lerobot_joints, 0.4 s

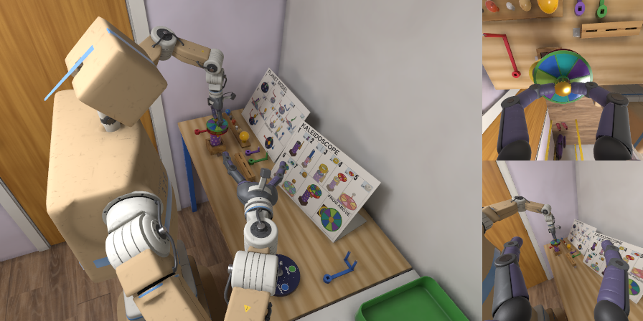R joints 27 62 -4 143 -39 11 -165, 325 -124 532, 33 94 -7, 92 -34 -21, 126, tips 0 -74 146, 0 74 147. L joints 105 54 -129 81 -64 12 -152, 399 476 195, 0 0 -100, 2 -100 0, 19, tips 0 19 129, 0 -17 130. Torso joints 615. Base. Camera 85 -648 1098, 26 67 -70, 94 -34 2
{"right_j1.pos": 27.0, "right_j2.pos": 61.8, "right_j3.pos": -3.6, "right_j4.pos": 143.2, "right_j5.pos": -38.6, "right_j6.pos": 11.4, "right_j7.pos": -165.2, "right_grip.pos": 100, "right_thumb_x.pos": 0.0, "right_thumb_y.pos": -74.4, "right_thumb_z.pos": 146.1, "right_index_x.pos": 0.0, "right_index_y.pos": 73.6, "right_index_z.pos": 146.7, "left_j1.pos": 104.6, "left_j2.pos": 53.9, "left_j3.pos": -128.8, "left_j4.pos": 81.1, "left_j5.pos": -64.2, "left_j6.pos": 12.2, "left_j7.pos": -151.7, "left_grip.pos": 15, "left_thumb_x.pos": 0.0, "left_thumb_y.pos": 18.5, "left_thumb_z.pos": 129.5, "left_index_x.pos": 0.0, "left_index_y.pos": -16.7, "left_index_z.pos": 130.2, "t1.pos": 615.3, "forward.pos": 0.0, "left.pos": 0.0, "turn_left.pos": 0.0}

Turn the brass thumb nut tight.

{"right_j1.pos": 26.9, "right_j2.pos": 61.8, "right_j3.pos": -3.6, "right_j4.pos": 143.1, "right_j5.pos": -38.6, "right_j6.pos": 11.4, "right_j7.pos": -165.2, "right_grip.pos": 100, "right_thumb_x.pos": 0.0, "right_thumb_y.pos": -74.4, "right_thumb_z.pos": 146.1, "right_index_x.pos": 0.0, "right_index_y.pos": 73.6, "right_index_z.pos": 146.8, "left_j1.pos": 104.7, "left_j2.pos": 53.9, "left_j3.pos": -128.9, "left_j4.pos": 81.1, "left_j5.pos": -64.2, "left_j6.pos": 12.3, "left_j7.pos": -152.2, "left_grip.pos": 34, "left_thumb_x.pos": 0.0, "left_thumb_y.pos": 35.1, "left_thumb_z.pos": 131.8, "left_index_x.pos": 0.0, "left_index_y.pos": -34.5, "left_index_z.pos": 131.7, "t1.pos": 615.3, "forward.pos": 0.0, "left.pos": 0.0, "turn_left.pos": 0.0}
